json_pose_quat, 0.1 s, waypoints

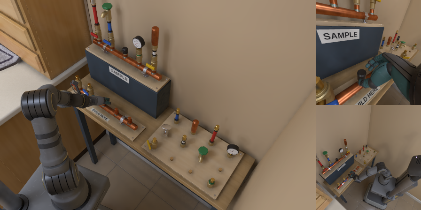R 499 115 94, 60 15 -79, 26 -96 2, 36, tips 13 15 104, 18 64 105, 4 64 105. Base. Camera -172 -410 1105, 58 21 -78, 38 -92 4
{"arm": {"position": [0.499, 0.115, 0.094], "rotation": [0.034, -0.937, -0.128, -0.324], "gripper": 0.036, "thumb": [0.013, 0.015, 0.104], "index": [0.018, 0.064, 0.105], "middle": [0.004, 0.064, 0.105]}, "base": [0.000, 0.000, 0.000]}

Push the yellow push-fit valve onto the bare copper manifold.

{"arm": {"position": [0.466, 0.067, 0.132], "rotation": [0.011, -0.944, -0.049, -0.327], "gripper": 0.029, "thumb": [0.013, 0.019, 0.104], "index": [0.018, 0.060, 0.105], "middle": [0.003, 0.060, 0.105]}}
